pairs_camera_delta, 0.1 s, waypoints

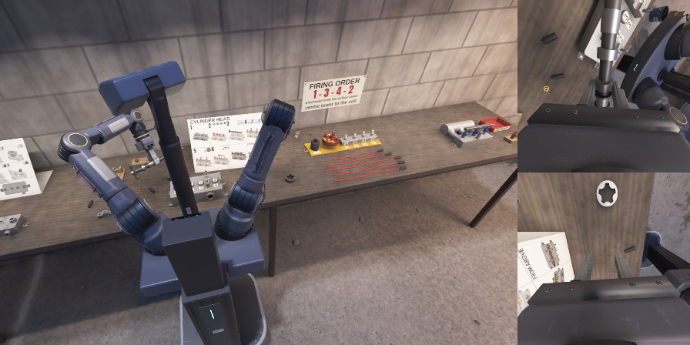R 56 -82 1360, 2 74 68, 24 65 -72, 40. L -498 -53 1288, 37 88 29, 57 3 -82, 30. Base. Camera 1037, -2 -73 -68

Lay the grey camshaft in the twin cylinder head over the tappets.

R: position x=+0 y=+0 z=+0 rotation rx=-0.2 ry=+0.3 rz=+0.5 | L: position x=+55 y=+1 z=-12 rotation rx=-0.2 ry=+9.0 rz=+6.8 grip=-29 | base forward=+0 left=+0 turn_left=+0.0
